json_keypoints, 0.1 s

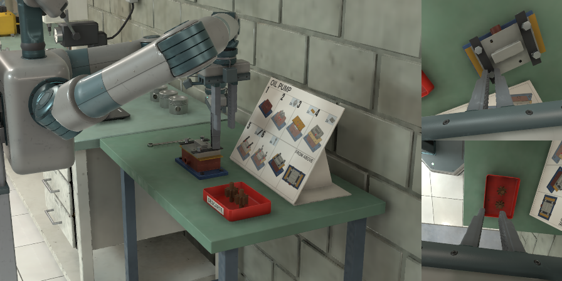R 480 -302 243, 0 0 -100, 100 0 0, 30. L 580 -30 91, 0 0 -100, 27 96 0, 12. Camera -249 -1834 756, 39 87 -31, 91 -41 0
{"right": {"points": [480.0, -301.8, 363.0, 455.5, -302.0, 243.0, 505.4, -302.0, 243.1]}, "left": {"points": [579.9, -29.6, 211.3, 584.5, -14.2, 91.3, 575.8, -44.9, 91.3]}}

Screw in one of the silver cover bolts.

{"right": {"points": [479.8, -301.5, 363.5, 455.4, -301.8, 243.4, 505.2, -301.8, 243.6]}, "left": {"points": [579.5, -29.6, 210.7, 586.4, -23.8, 90.6, 571.4, -37.0, 90.8]}}
